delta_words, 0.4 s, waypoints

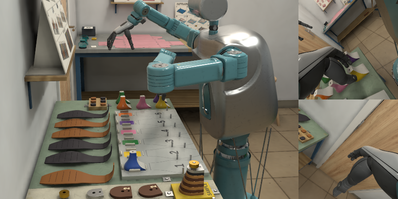R -138 392 1978, 0 100 0, -99 0 -12, 96, tips 15 -12 123, 24 105 124, 6 106 125. L 67 547 1669, 0 100 0, 23 0 -97, 35, tips 15 -22 125, 24 -71 125, 7 -72 125. Base. Camera 602, 1 32 95, 100 -2 0

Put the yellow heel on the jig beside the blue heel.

R right 0i500500500m500500500 L down 2 tipaway 0 close 10t500493500i500504500m500505500 B500500500
